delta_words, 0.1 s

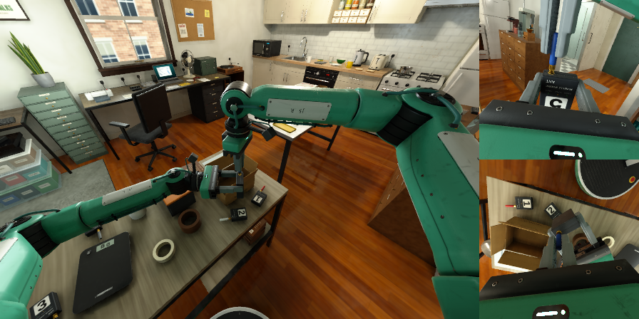R 0 345 378, 2 100 -1, -38 0 -93, 10. L -1 402 362, 100 -1 -1, -1 0 -100, 54. Base. Head 0 40. Camera 709, 0 65 76, 100 0 0

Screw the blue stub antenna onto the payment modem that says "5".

R near 1 tipaway 0 close 3 L right 0 tipaway 0 close 10 B500500500 E501500
